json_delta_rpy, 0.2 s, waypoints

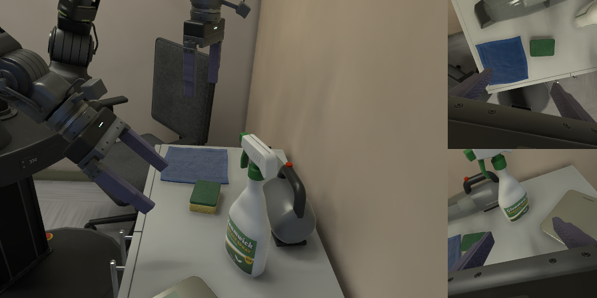R 568 -149 189, 69 28 -66, 36 -93 -2, 110. L 516 134 279, 0 0 -100, 0 -100 0, 110. Camera 846 -559 539, -31 82 -49, 92 39 8

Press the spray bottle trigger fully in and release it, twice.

{"right": {"position": {"x": 8.1, "y": 2.0, "z": -0.5}, "rotation": {"roll": 1.2, "pitch": -3.7, "yaw": 2.5}}, "left": {"position": {"x": 0.0, "y": -0.1, "z": 0.0}}}
